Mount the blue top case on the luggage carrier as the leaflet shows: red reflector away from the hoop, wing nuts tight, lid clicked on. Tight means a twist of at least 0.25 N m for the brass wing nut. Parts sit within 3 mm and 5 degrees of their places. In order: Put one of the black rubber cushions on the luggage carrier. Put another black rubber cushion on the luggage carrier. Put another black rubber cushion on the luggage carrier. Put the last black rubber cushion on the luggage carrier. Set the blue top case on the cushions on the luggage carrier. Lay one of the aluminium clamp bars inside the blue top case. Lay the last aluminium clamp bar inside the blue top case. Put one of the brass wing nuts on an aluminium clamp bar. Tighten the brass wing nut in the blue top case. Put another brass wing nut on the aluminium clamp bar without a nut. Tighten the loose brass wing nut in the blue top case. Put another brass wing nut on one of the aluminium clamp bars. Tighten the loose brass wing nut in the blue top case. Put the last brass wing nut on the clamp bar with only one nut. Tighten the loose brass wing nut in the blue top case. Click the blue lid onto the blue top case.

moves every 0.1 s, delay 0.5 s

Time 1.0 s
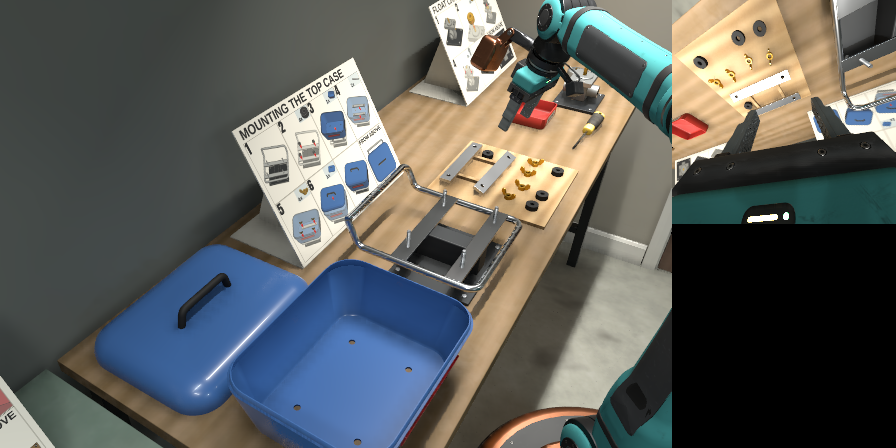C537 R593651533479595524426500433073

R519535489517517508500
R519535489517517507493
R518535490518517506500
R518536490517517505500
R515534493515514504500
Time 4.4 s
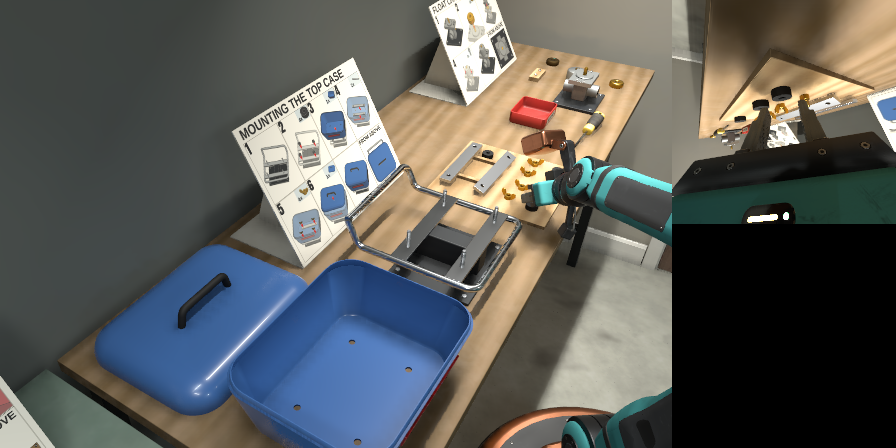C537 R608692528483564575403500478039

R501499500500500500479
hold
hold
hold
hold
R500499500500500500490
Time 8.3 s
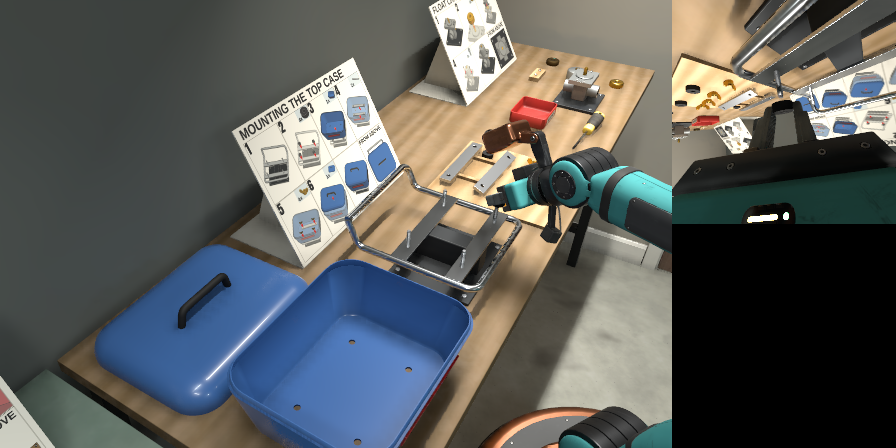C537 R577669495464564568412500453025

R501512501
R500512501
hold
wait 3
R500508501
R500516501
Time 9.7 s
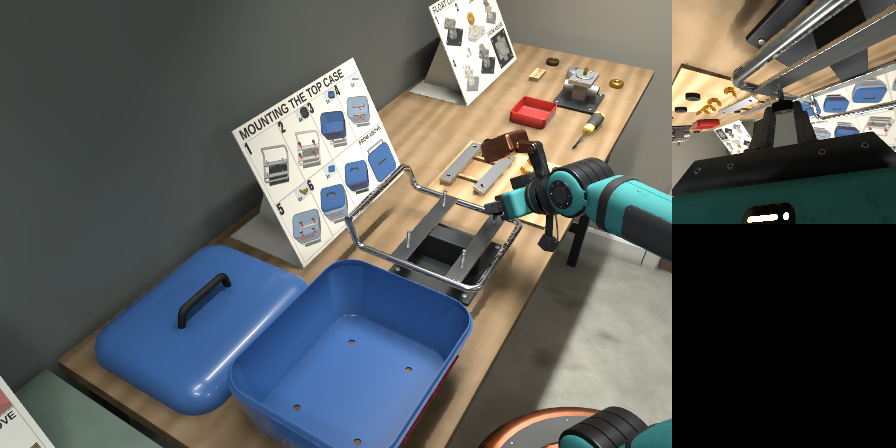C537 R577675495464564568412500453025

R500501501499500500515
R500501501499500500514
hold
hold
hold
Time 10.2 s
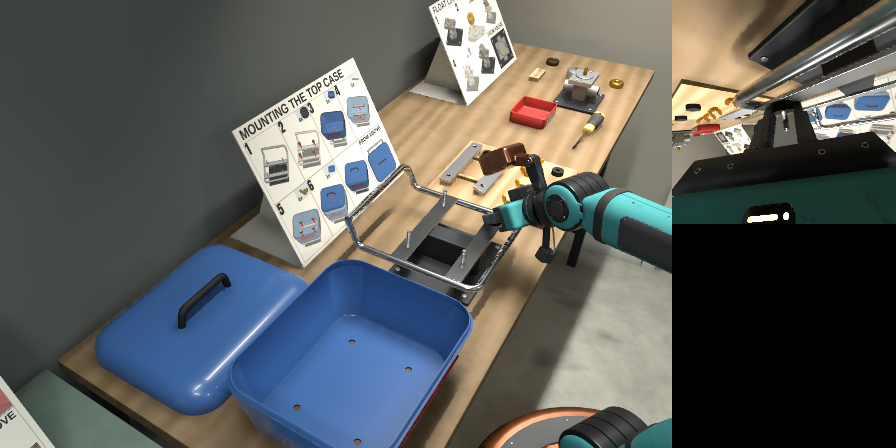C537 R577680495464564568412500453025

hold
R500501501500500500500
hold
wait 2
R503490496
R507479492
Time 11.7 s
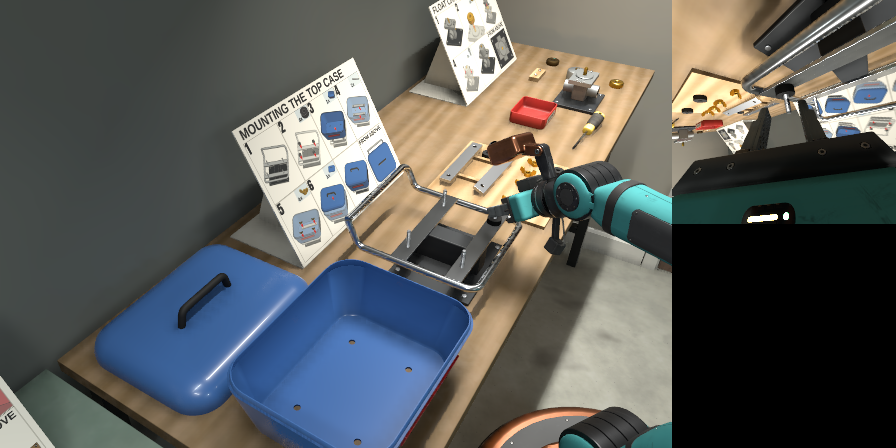C537 R581672493465564569411500454039

R545522553501511499500
R543526551500511499500
R541530549500511499500
R538533545500511500500
R529532536501509500500
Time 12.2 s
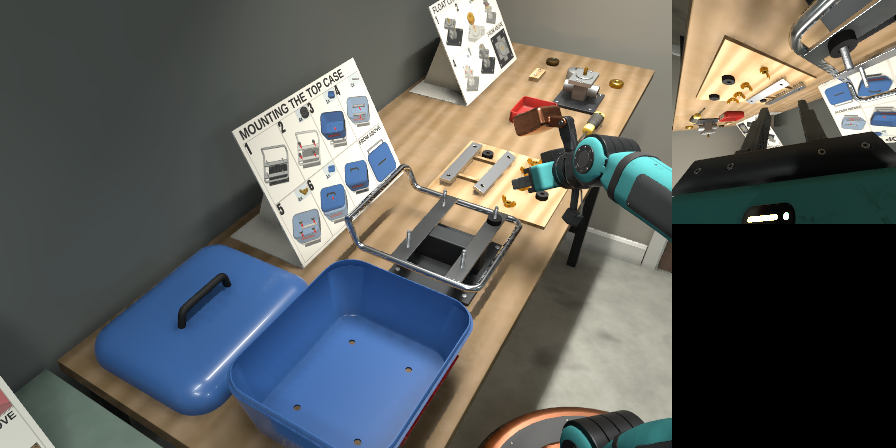C537 R596668509473564572406499466039

R519529526
R510519514
hold
hold
hold
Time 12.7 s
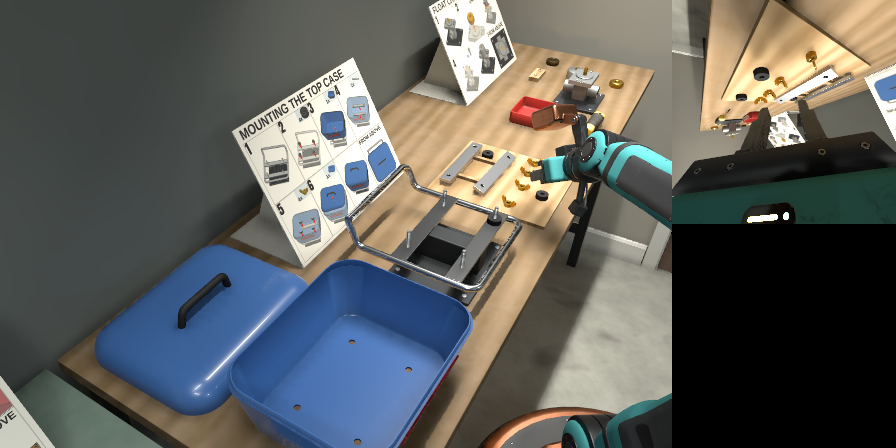C537 R612678529484564575402499479039

hold
hold
hold
hold
R501499499
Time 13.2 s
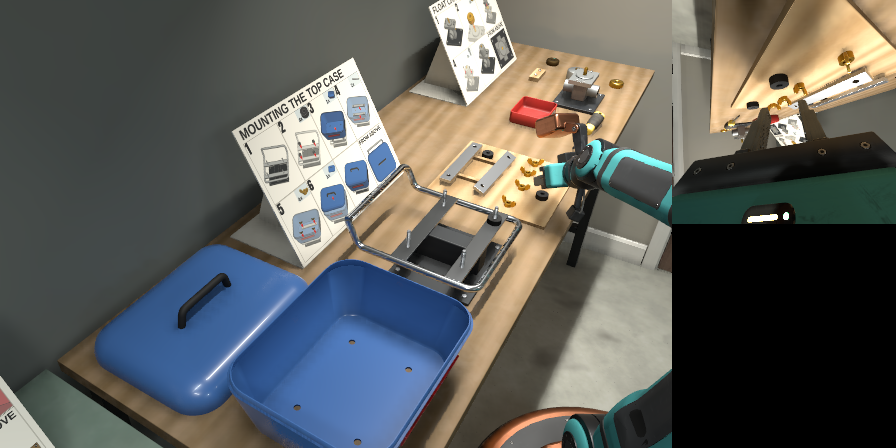C537 R616686536488563577401500484039

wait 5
R500511503
R499522506
R499529508
R500527508
R500518505
hold
hold
hold
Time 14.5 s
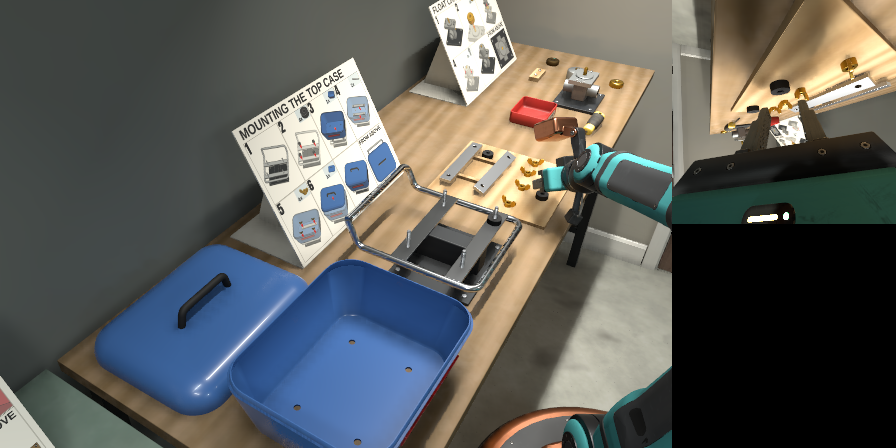C537 R616689537488563577401500484039

hold
R501499499500500500479
hold
hold
hold
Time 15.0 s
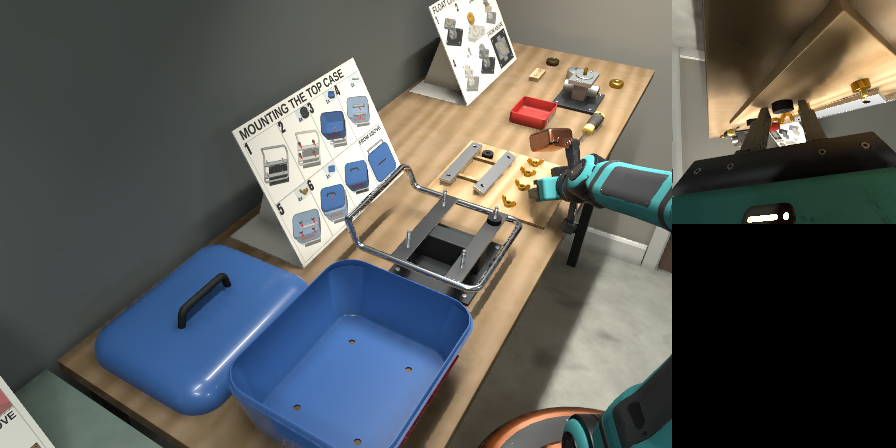C537 R616695539488563577401500484039

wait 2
R497489498
R491478495500499500500
R476468488500496500500
R461465481500492500500
R449466476500489500500
R443470473500487500500
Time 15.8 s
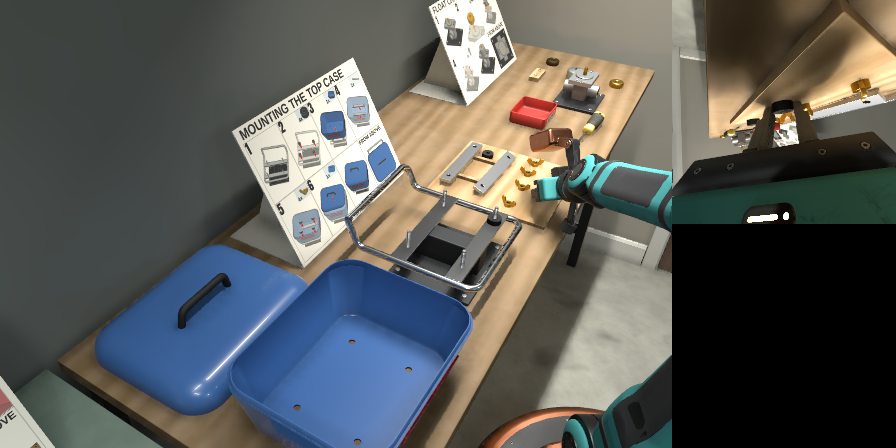C537 R616695539488563577401500484027

R440472471500487501500
R439474471500486501500
R438475470500486501500
R438476471500486501500
R437477470500486501500
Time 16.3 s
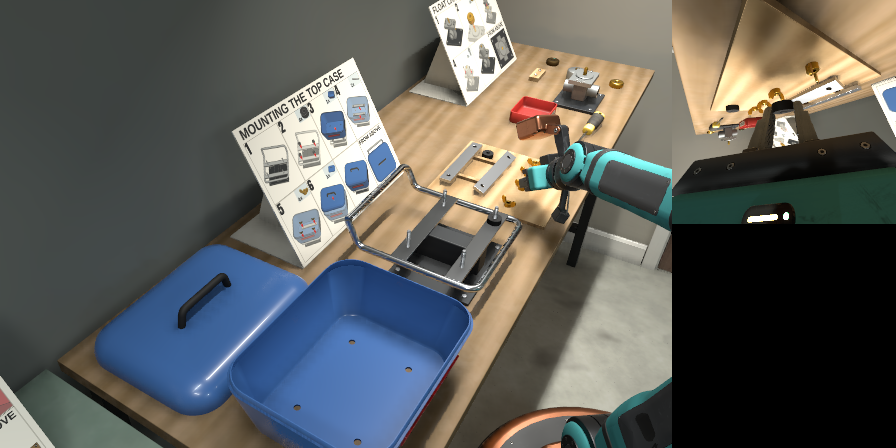C537 R604684533483563576403501477027

R437477470500486501500
R437479470500486501500
R440482471500487501500
R450490476499490501500
R463498482499493501500
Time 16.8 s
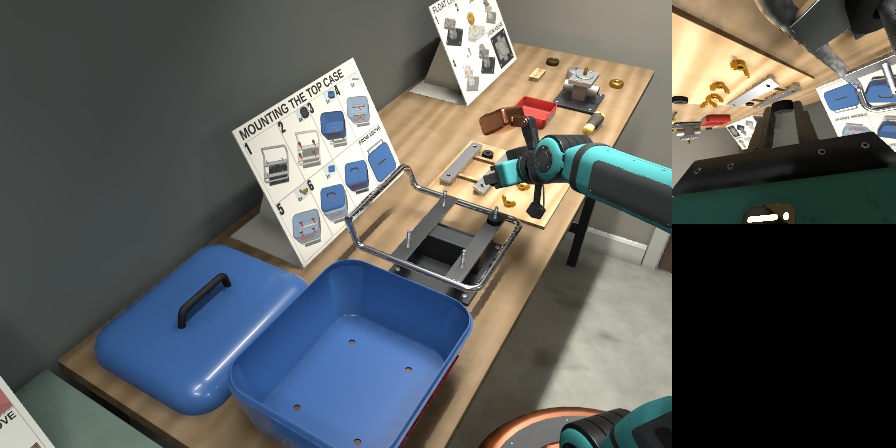C537 R580675522470563571408501460027

R479503490
R490503495
hold
hold
hold
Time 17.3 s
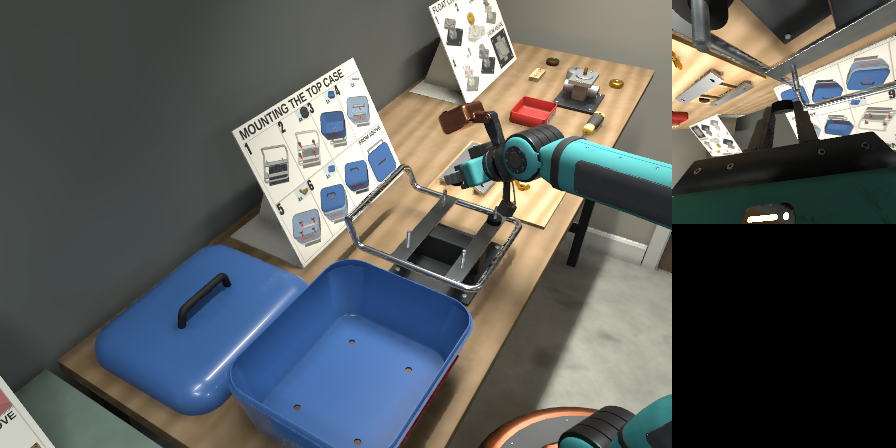C537 R558668511459563566416501446027

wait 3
R500503500
R500507500
R500511500
R501511500
R501508500
hold
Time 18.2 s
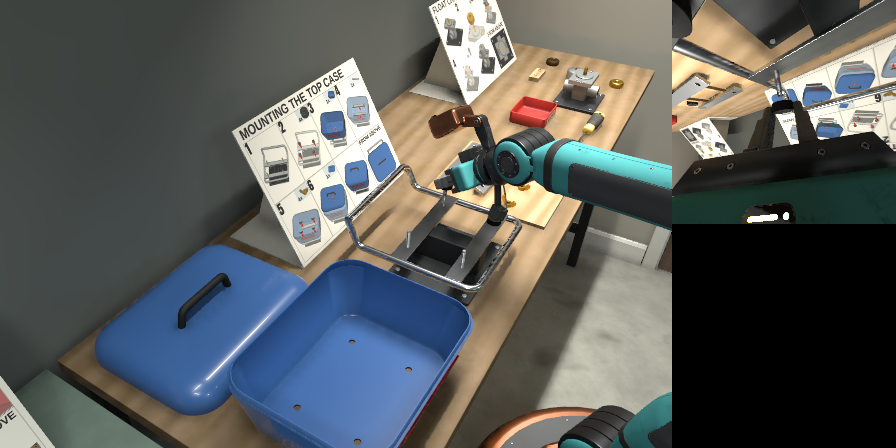C537 R554669509456563564417500444027

hold
hold
hold
R501507500
R501515500
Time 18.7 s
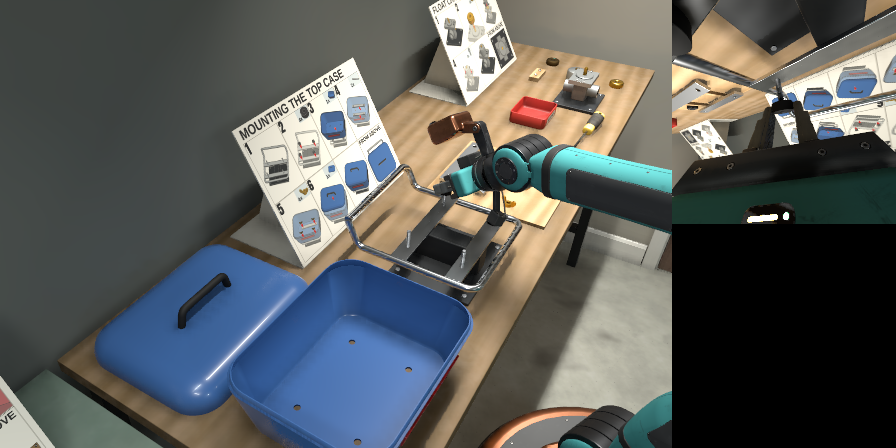C537 R554672510456563564417500444027

R501521500
R500521500
R500514499
hold
R501502499
hold
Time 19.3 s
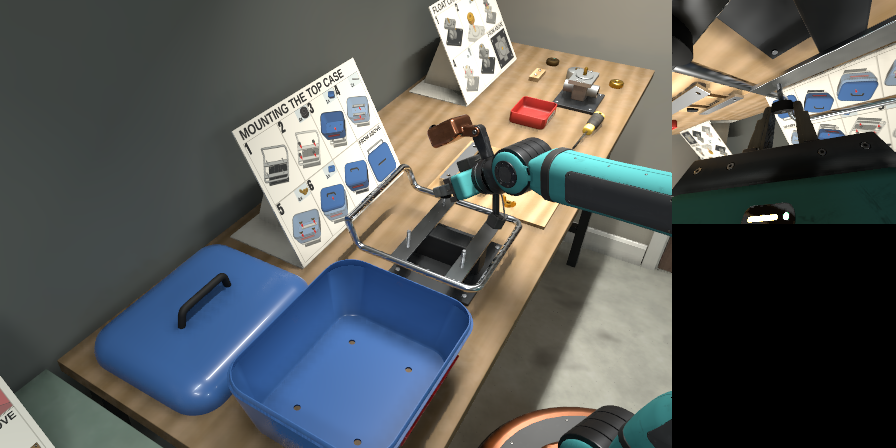C537 R554675510457563564417500444027

hold
R501500500500500500515
R501500500500500500512
hold
hold
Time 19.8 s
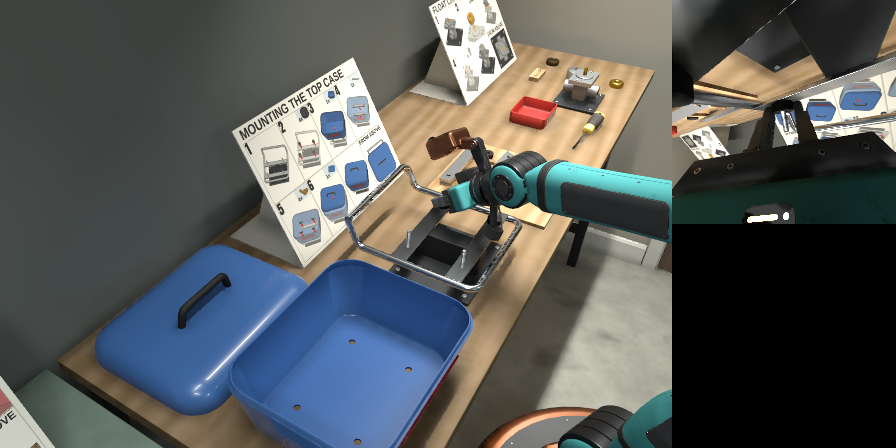C537 R553680509456563564417500444027

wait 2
R505487495
R510475491
R523463494500502500500
R536460502500505500500
R549469518500509500500
R557480531501512501500
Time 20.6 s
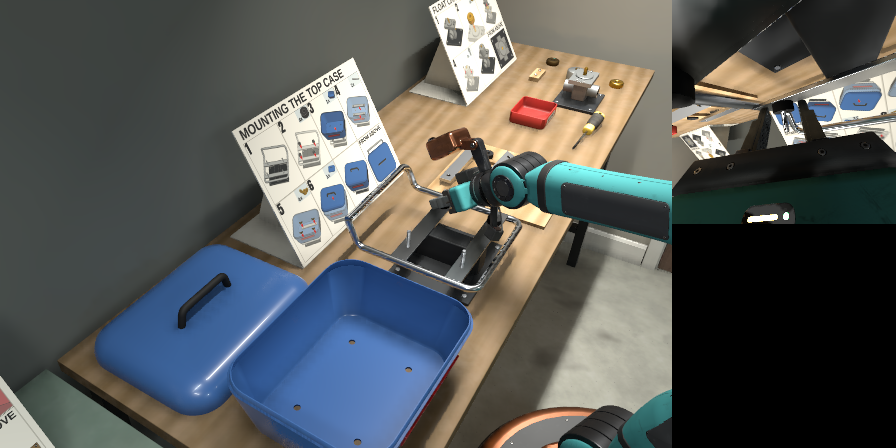C537 R554680509456563564417500444039

R561494541501513500500
R563503545501513500500
R563508546501513500500
R564511545501514500500
R564513545501514500500
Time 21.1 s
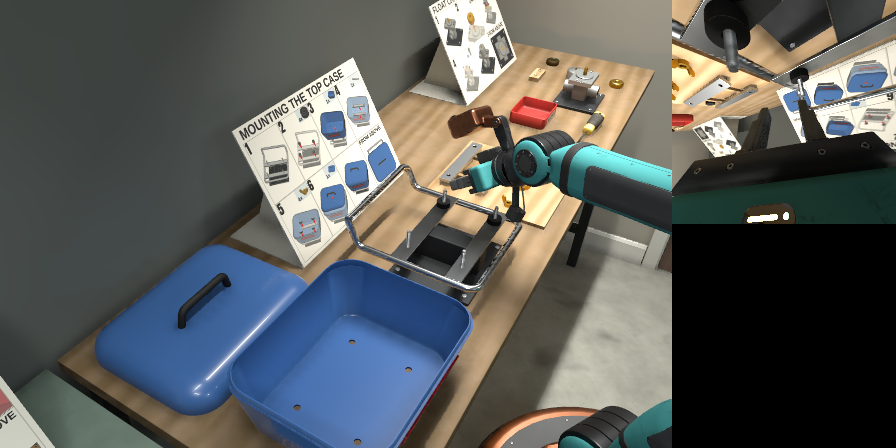C537 R565668510460563567414500448039

R564515545501514499500
R564516545501514499500
R563517545501514499500
R563517544501514499500
R563518544501514500500
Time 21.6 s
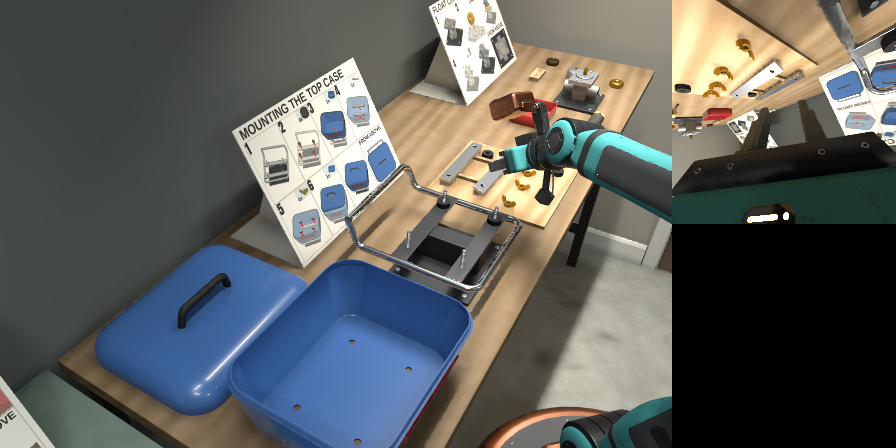C537 R588669527471562573407499464039

R562519544501514499500
R559521543501513500500
R547522536501510499500
R534522527501507500500
R519516515
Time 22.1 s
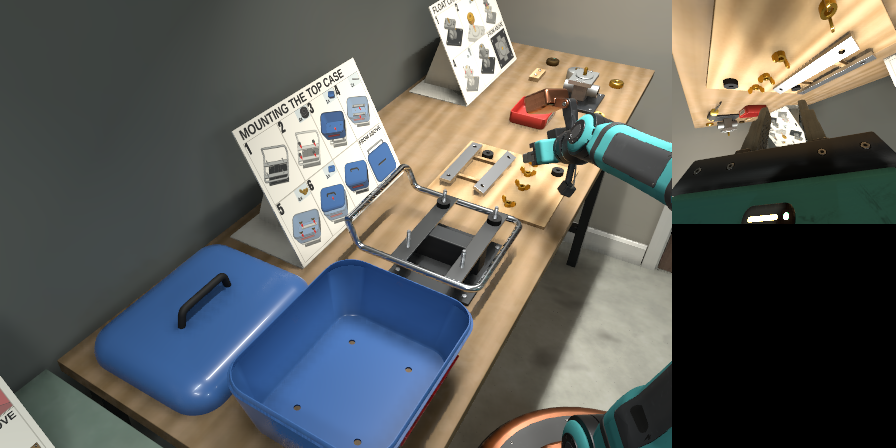C537 R612676545484561577402500481039

hold
R504503501
hold
hold
hold
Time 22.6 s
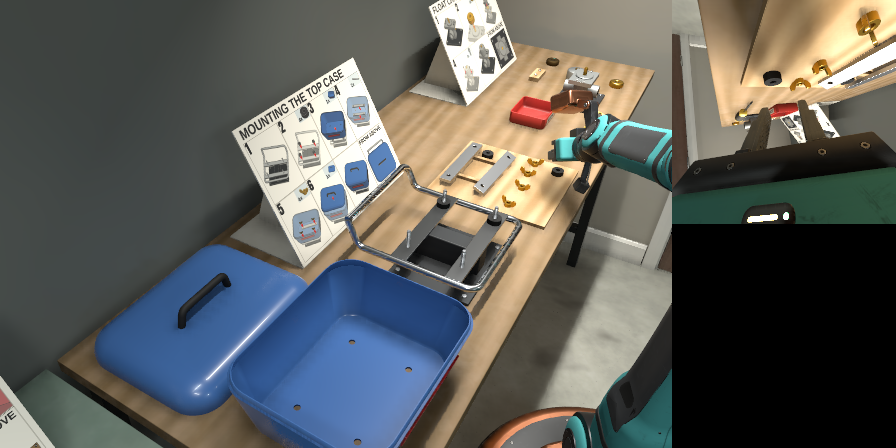C537 R631684560495561579400499494039

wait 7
R500510502
R500521505
R500529508
R500527507
R500518505
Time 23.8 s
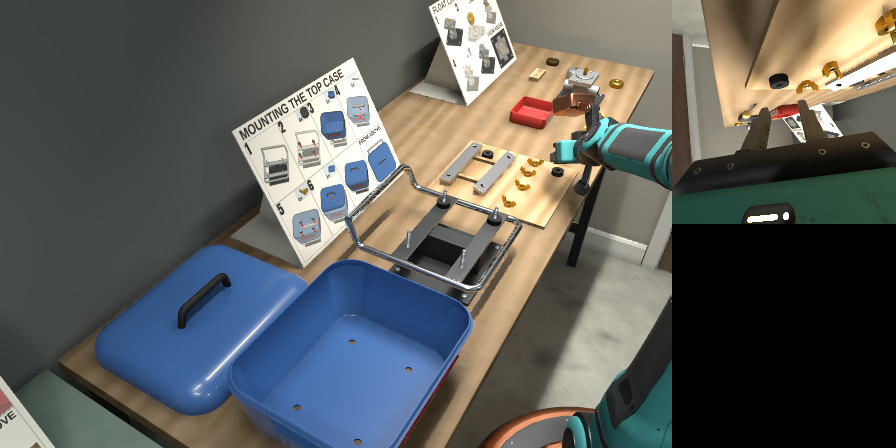C537 R632685561496560580400500496039

hold
hold
hold
hold
R501499499500500500479
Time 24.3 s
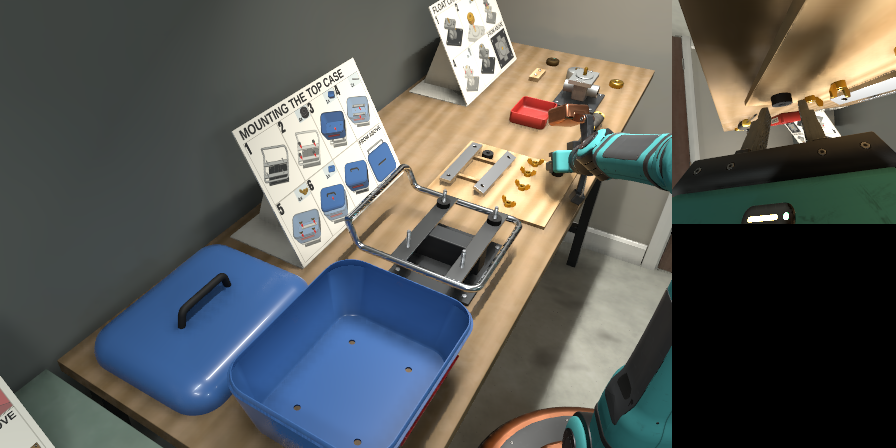C537 R632694564496560580400499496039

hold
hold
hold
hold
hold
R496488495500500500490
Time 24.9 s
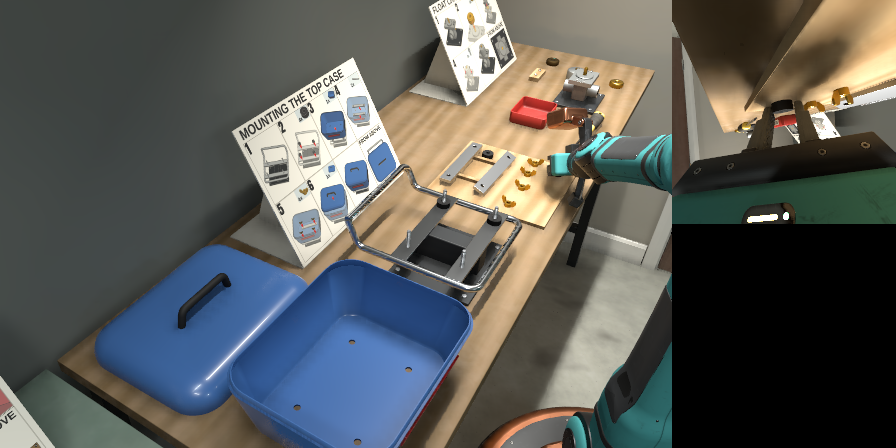C537 R632695564496560580400500496026

R490478489500499500500
R476470478500495500500
R463470466500491500500
R452475458500488500500
R447479453500486500500
R445482451500485500500
R444484451500485501500
R444485450500485501500
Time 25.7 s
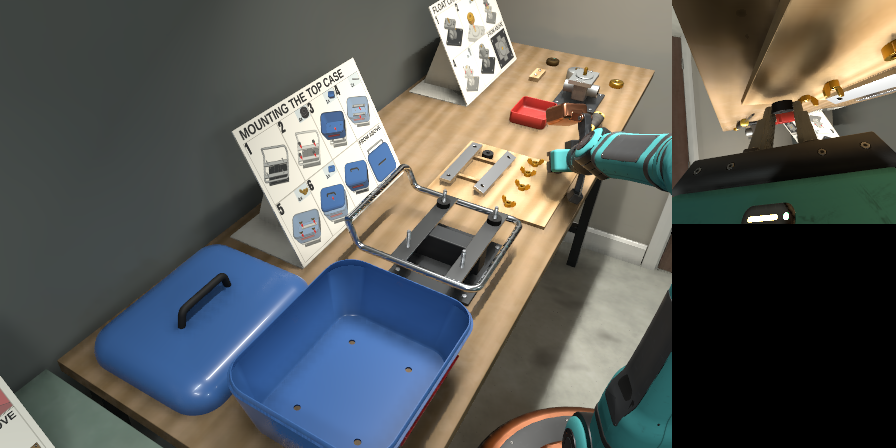C537 R630691562495561579400500494026

R444486450500485501500
R444486450500484501500
R444486450500484501500
R443487450500485501500
R443486450500485501500
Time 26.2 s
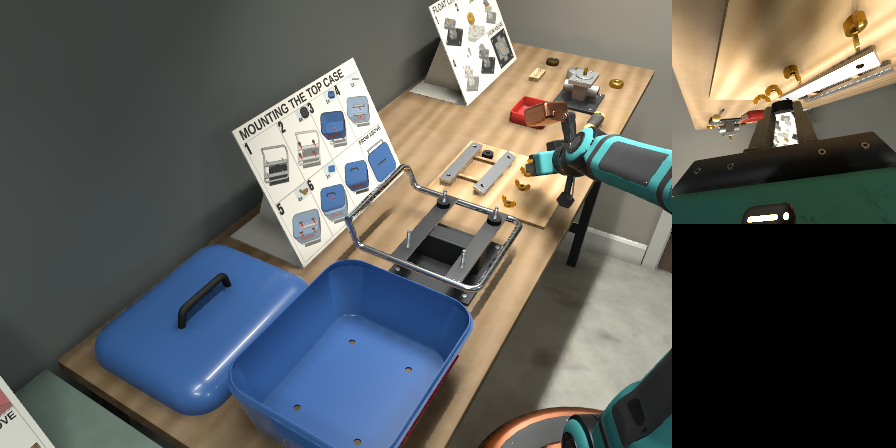C537 R610682544482561578403501477026

R443486450499485501500
R444486450499484501500
R444486451499484501500
R444486450500484501500
R443486450500485501500
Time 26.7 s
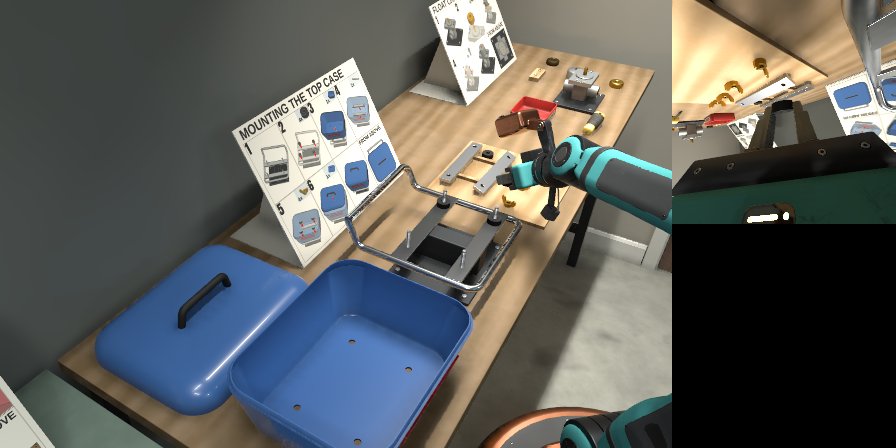C537 R588678525467560573409500459026

R443486450500485501500
R443487450499485501500
R443488450499484501500
R443489450499484501500
R445491452499485501500
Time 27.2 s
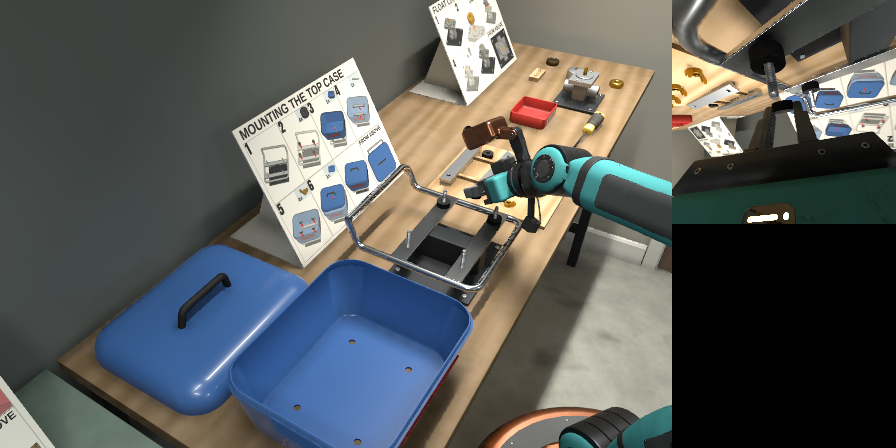C537 R566672506454560565419500442026

R455498460499488500500
R467504470499492500500
R480506482
R490504491500497501500
hold
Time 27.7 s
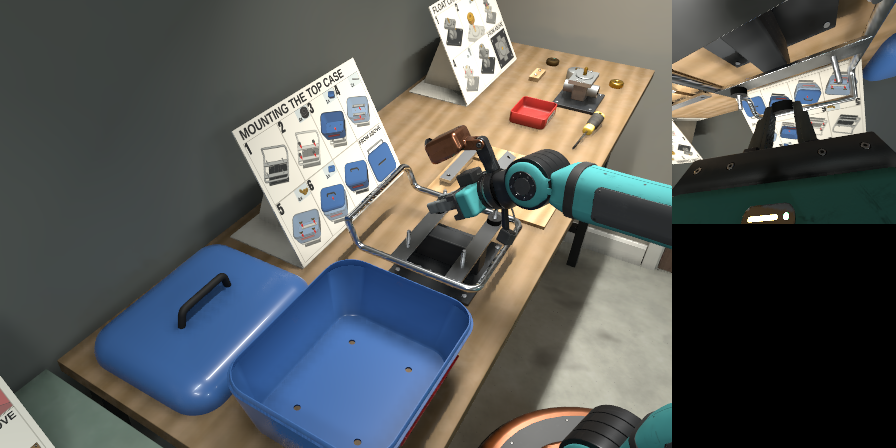C537 R545668486442560555432500427026

hold
hold
hold
hold
hold
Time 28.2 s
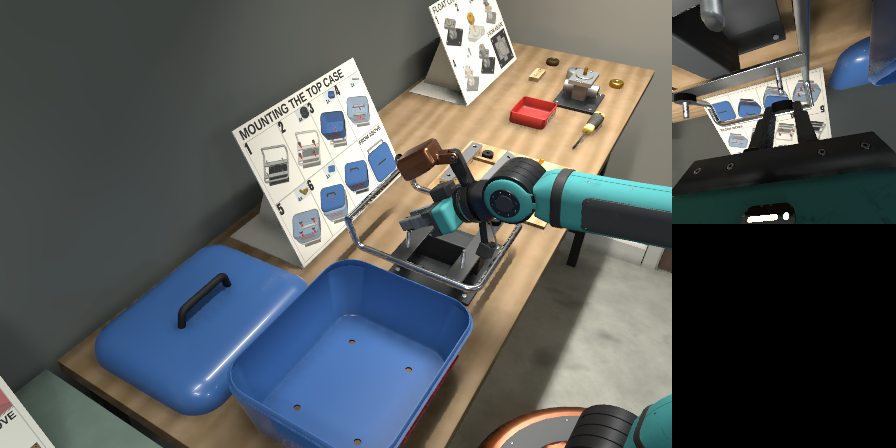C537 R532668475436560548440500420026

R500500501
hold
hold
hold
hold
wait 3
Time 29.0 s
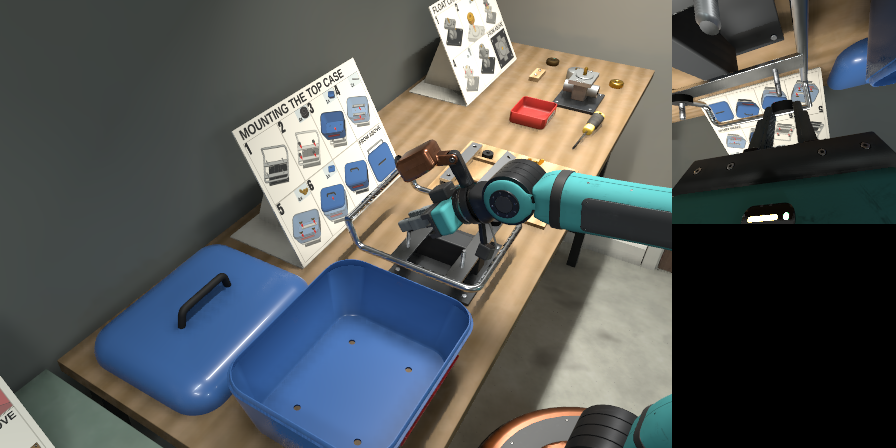C537 R532668475435560547441500419026

R501504501
R501508501
R501512501
R501512500
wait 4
R500508500
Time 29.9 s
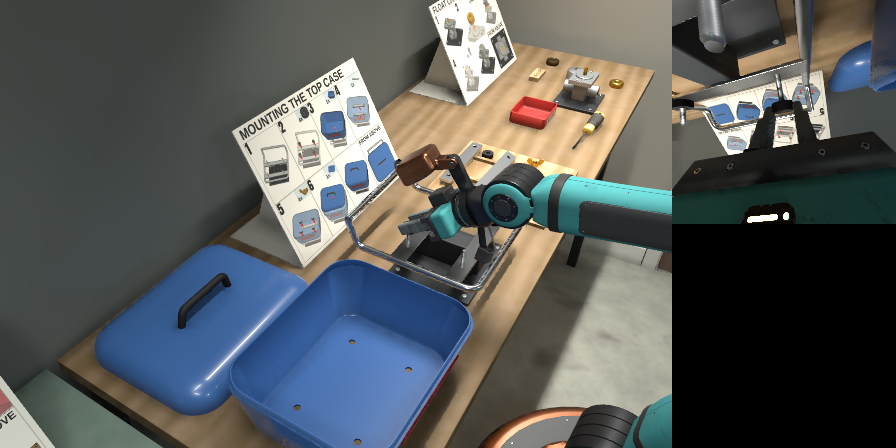C537 R532671475435560547441500419026

R500516500
R500522500
R501522500
R501515500
hold
hold
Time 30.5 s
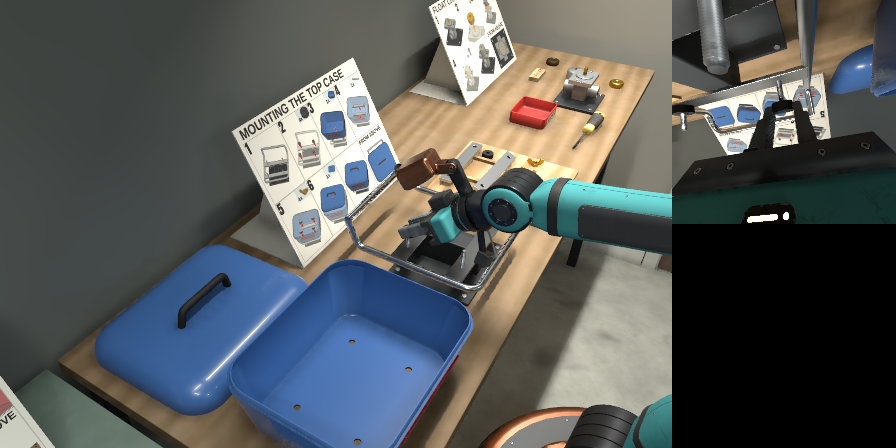C537 R532673475435560547441500419026

hold
R500500500500501500514
R500500500500501500513
hold
hold
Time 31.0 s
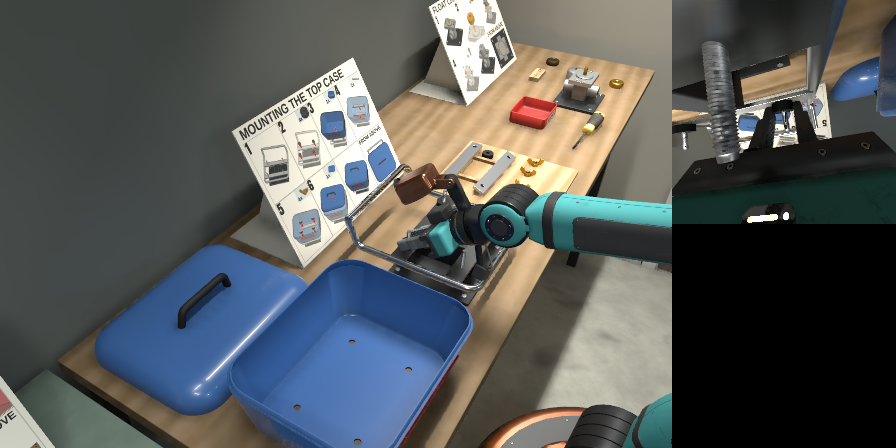C537 R532680475435560547441500419026

hold
hold
R506488496
R512476495
R522461501
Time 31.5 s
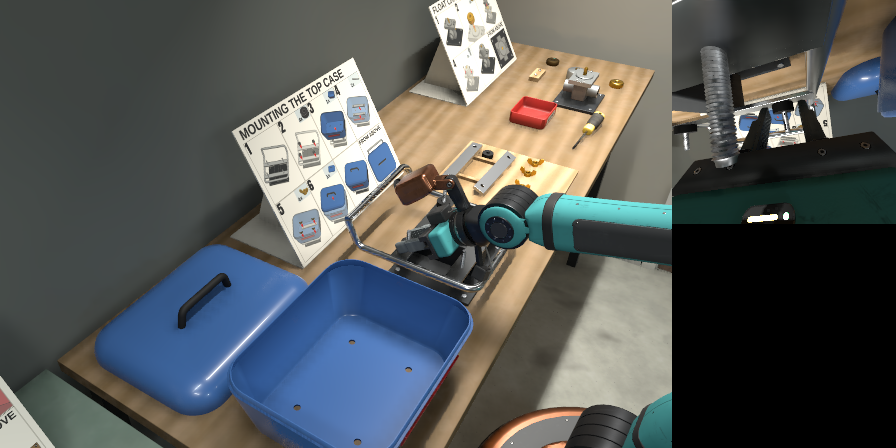C537 R532680475436560548440500420039

R529455513
R532461528
R531471540
R530482548
R530491555
R532497559
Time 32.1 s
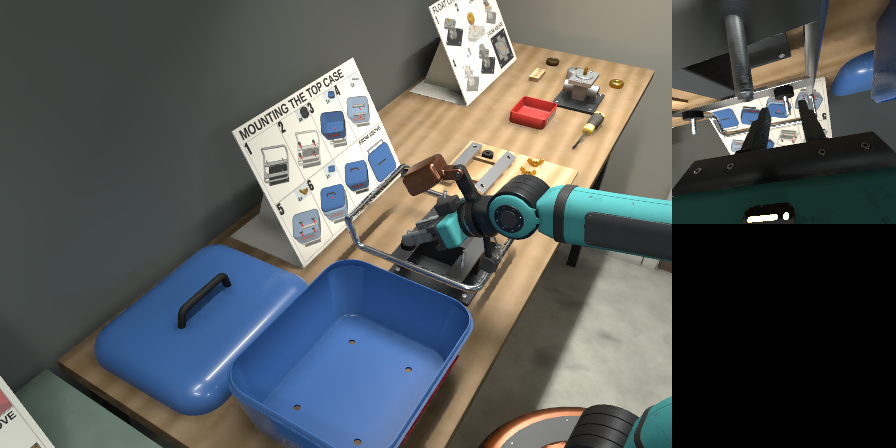C537 R536673475436560548440500420039

R534503562
R535506564501502500500
R536509565
R536511566
R537513566
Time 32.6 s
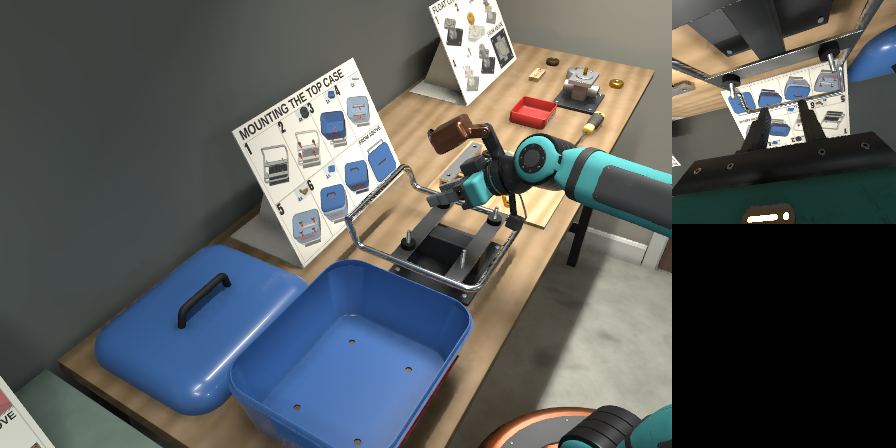C537 R548663491435560547441499420039

R537514566
R537515565
R536515564500502500500
R536515564
R536514564
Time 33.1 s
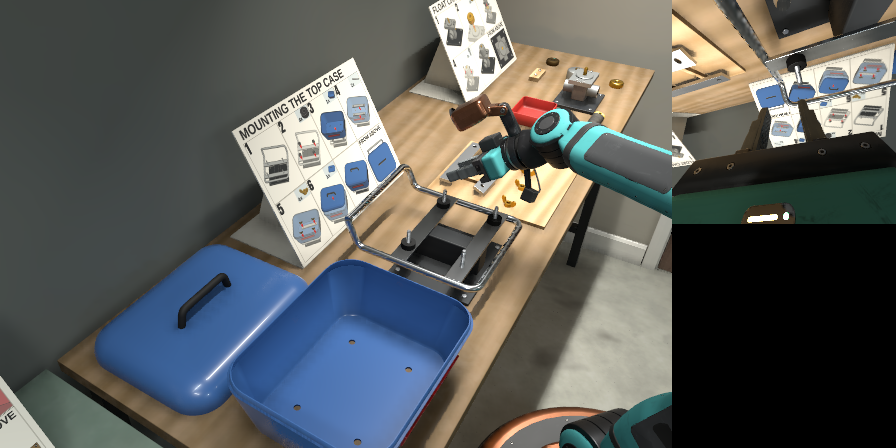C537 R561666516436559548440500420039

R536514564501501500500
R536514563501501500500
R536515563
R535516562
R534517562501501500500
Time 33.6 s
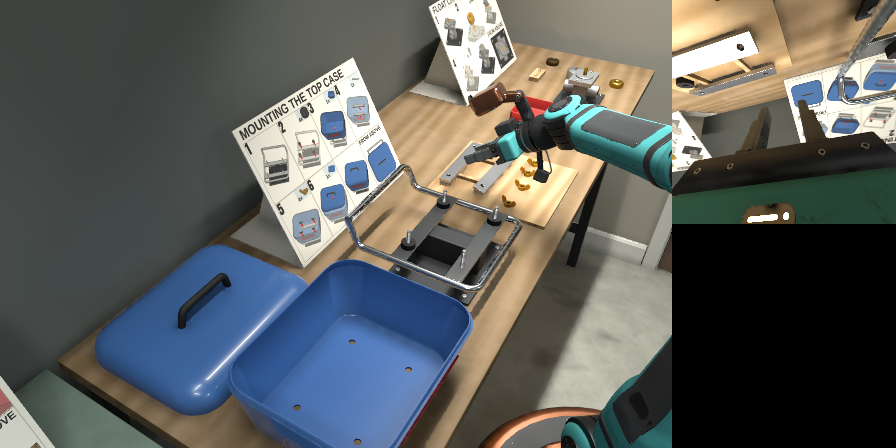C537 R575672542436559549439499421039

R530519556
R521520544
R513518530
R506512515
hold
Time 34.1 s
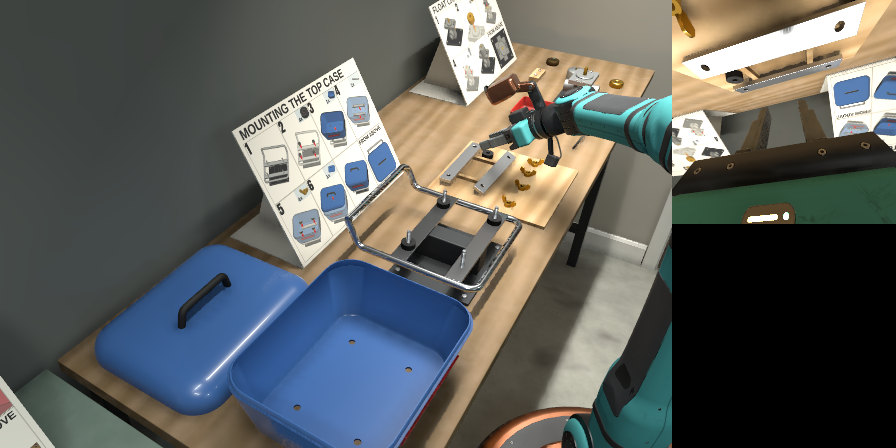C537 R588678567436559550438500421039

hold
R500499499
hold
hold
hold
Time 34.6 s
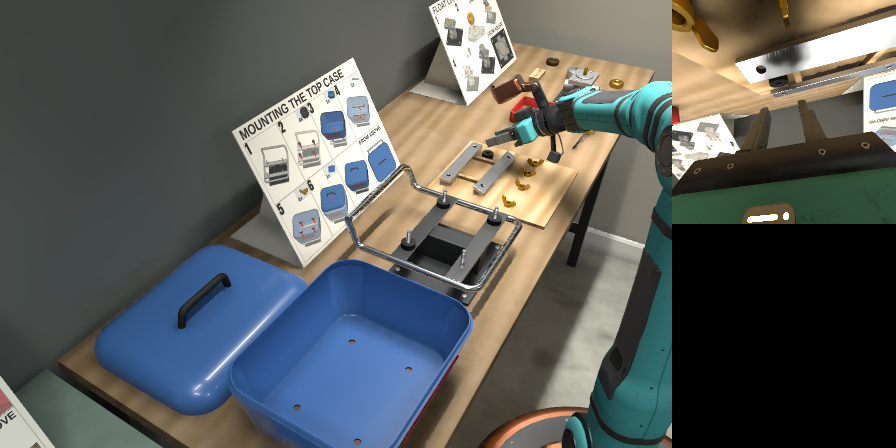C537 R595685582436559550438500422039

R500498498
R500497498
hold
hold
hold
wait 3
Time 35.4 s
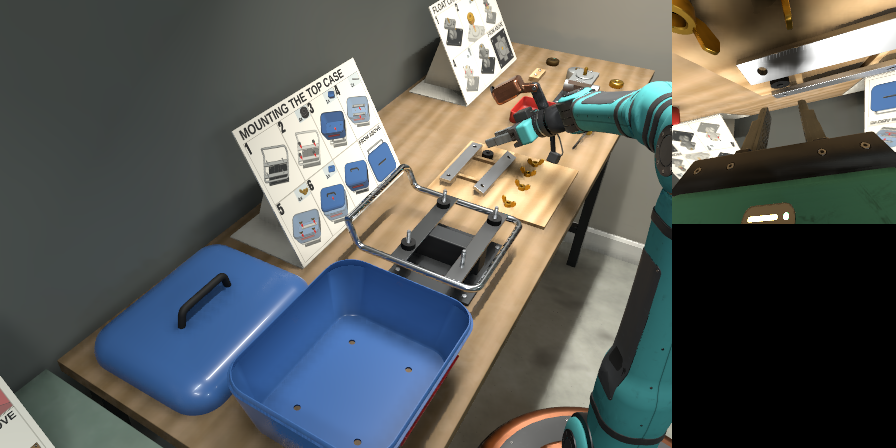C537 R595685582437559550438500422039

R498510500
R496522502
R494529503
R494527504
R496517502
R498509500
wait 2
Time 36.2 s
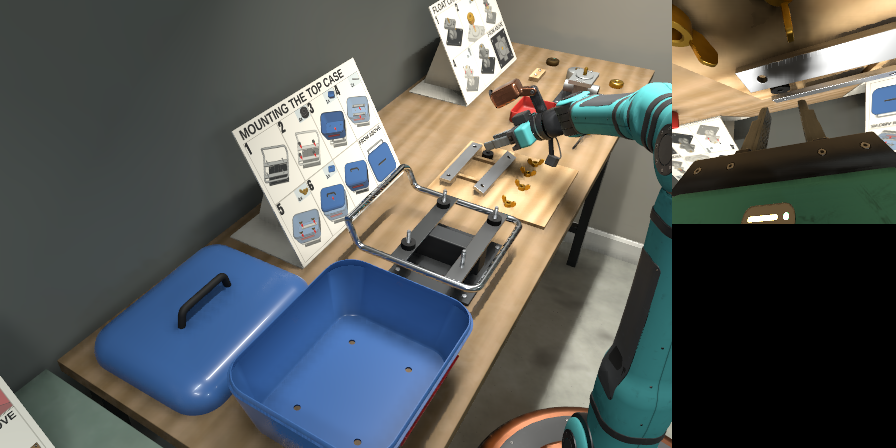C537 R594689583437559550438500422039

R499506500
hold
R500500499
R502490497
R505480495
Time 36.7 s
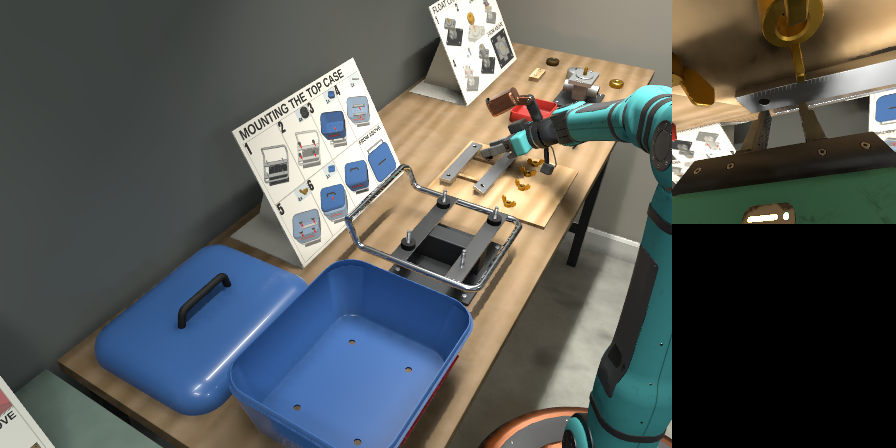C537 R593693584436558551438499422039

R507471493
R507472493
hold
R502491498
hold
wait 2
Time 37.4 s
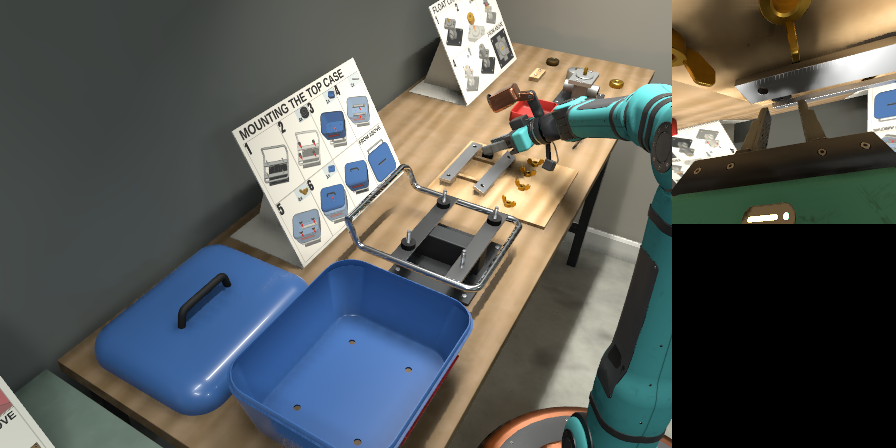C537 R594690583436558550438500422039

hold
hold
hold
R497510501
R494522503
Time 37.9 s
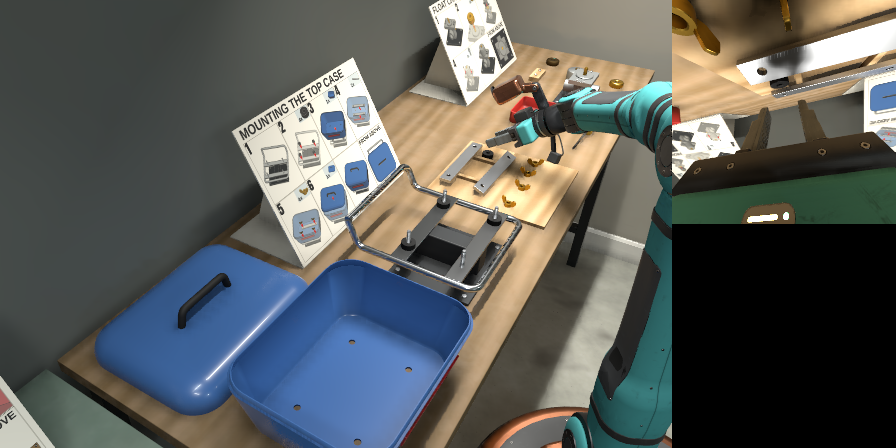C537 R595685582437559550438500422039

R493529505
R493527505
R496518502
R498509500
R498500500
hold
R500499499
hold
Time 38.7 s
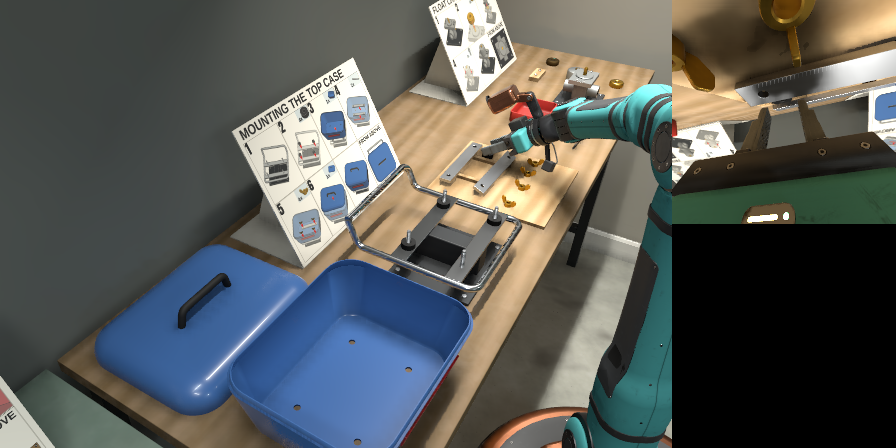C537 R593693584437559550438500422039

hold
R502498501
R503498503
R504498505
R504498506
R503498504
hold
